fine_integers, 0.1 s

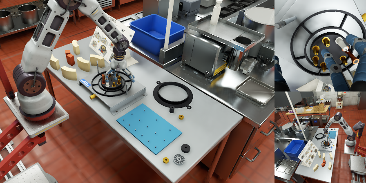R 731 -73 129, -7 6 -100, -77 63 9, 126, tips 19 -95 134, 18 58 147, -18 9 156, -18 -96 134. Base. Camera 31 -988 1012, 52 55 -65, 74 -67 3
73146,-7334,12891,13238,-28087,-1353,12610,1853,-9497,13390,1842,5777,14678,-1842,903,15558,-1842,-9618,13443,0,0,0

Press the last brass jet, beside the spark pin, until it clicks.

72010,-7360,11885,13759,-27740,-1281,12610,1853,-9569,13379,1842,5778,14684,-1842,902,15558,-1842,-9645,13422,-3,6,-1
